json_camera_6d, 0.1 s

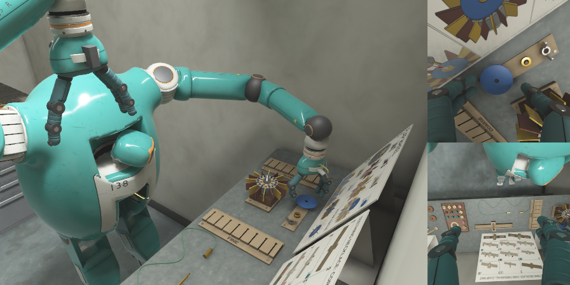R -212 -39 542, 3 87 49, 61 -40 68, 126, tips 0 -75 146, 12 74 147, -12 74 147. L 292 164 959, 2 86 50, -96 15 -23, 76, tips 0 47 145, 12 -45 147, -12 -46 147. Base. Camera 660, -2 -87 -48
{"right": {"position": [-0.212, -0.039, 0.542], "rotation": [-0.793, -0.279, 0.542, 0.609, -0.401, 0.684], "gripper": 0.126, "thumb": [0.000, -0.075, 0.146], "index": [0.012, 0.074, 0.147], "middle": [-0.012, 0.074, 0.147]}, "left": {"position": [0.292, 0.164, 0.959], "rotation": [0.275, 0.479, -0.833, -0.961, 0.153, -0.230], "gripper": 0.076, "thumb": [0.000, 0.047, 0.145], "index": [0.012, -0.045, 0.147], "middle": [-0.012, -0.046, 0.147]}, "base": [0.000, 0.000, 0.000]}

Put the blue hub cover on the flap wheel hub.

{"right": {"position": [-0.212, -0.039, 0.542], "rotation": [-0.793, -0.279, 0.542, 0.609, -0.401, 0.684], "gripper": 0.126, "thumb": [0.000, -0.075, 0.146], "index": [0.012, 0.074, 0.147], "middle": [-0.012, 0.074, 0.147]}, "left": {"position": [0.294, 0.168, 0.962], "rotation": [0.275, 0.479, -0.834, -0.961, 0.153, -0.229], "gripper": 0.076, "thumb": [0.000, 0.047, 0.145], "index": [0.012, -0.046, 0.147], "middle": [-0.012, -0.046, 0.147]}, "base": [0.000, 0.000, 0.000]}
